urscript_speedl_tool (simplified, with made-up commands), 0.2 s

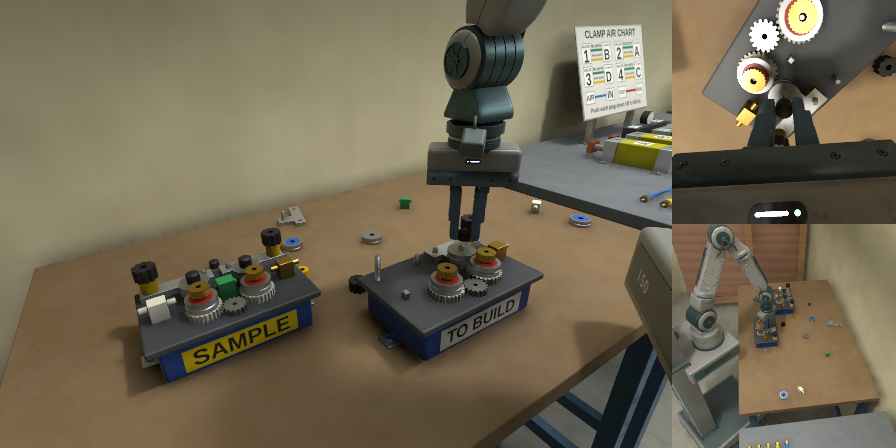R 171 243 484, 0 100 0, -97 0 25, 17. Base. Camera 359, -2 42 91, 100 5 0

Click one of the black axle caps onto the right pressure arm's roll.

speedl(in_tool([0.001, 0.000, 0.010, 0.00, 0.00, 0.00]), a=5)
rq_move(254)
set_base([0.000, 0.000, 0.00])
